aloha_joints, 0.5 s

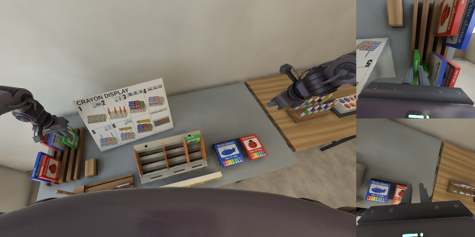R joints 100 80 -105 107 -64 -10 80, 511 -397 291, 39 0 -92, 53 -82 22, 18. L joints 87 70 -120 70 -57 9 -74, 438 549 127, 1 0 -100, -23 97 0, 12. Torso joints 872. Base. Head 0 57. Camera 126 1 769, 54 0 -84, 0 -100 0
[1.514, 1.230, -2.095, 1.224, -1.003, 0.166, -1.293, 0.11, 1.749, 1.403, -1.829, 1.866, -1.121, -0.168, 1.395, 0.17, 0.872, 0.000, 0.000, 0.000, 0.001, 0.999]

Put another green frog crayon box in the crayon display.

[1.695, 1.449, -2.011, 1.646, -1.234, -0.014, -1.323, 0.00, 1.749, 1.404, -1.829, 1.866, -1.121, -0.168, 1.394, 0.17, 0.872, 0.000, 0.000, 0.000, 0.001, 0.999]
